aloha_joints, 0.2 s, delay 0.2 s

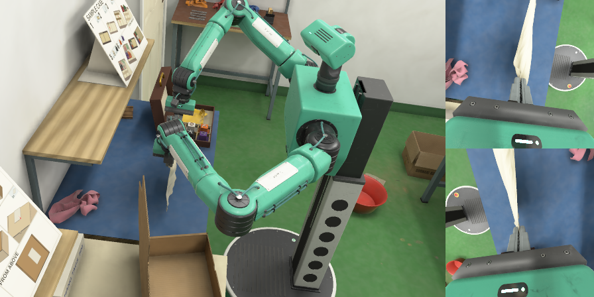R joints 123 17 -129 102 -60 51 -26, 564 -37 1018, 5 14 -99, 100 2 5, 2. L joints 89 53 -88 110 99 -72 -34, 558 179 1016, 5 -37 -93, -100 -2 -4, 2. Torso joints 645. Base. Camera 417 1350 2007, -3 -79 -61, -99 -6 13
[1.553, 0.922, -1.532, 1.924, 1.736, -1.248, -0.588, 0.02, 2.149, 0.304, -2.258, 1.789, -1.042, 0.888, -0.457, 0.02, 0.645, 0.000, 0.000, 0.000]

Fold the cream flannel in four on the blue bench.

[1.511, 0.887, -1.548, 1.842, 1.694, -1.201, -0.651, 0.03, 2.061, 0.300, -2.241, 1.711, -1.122, 0.889, -0.464, 0.03, 0.644, 0.000, 0.000, 0.000]
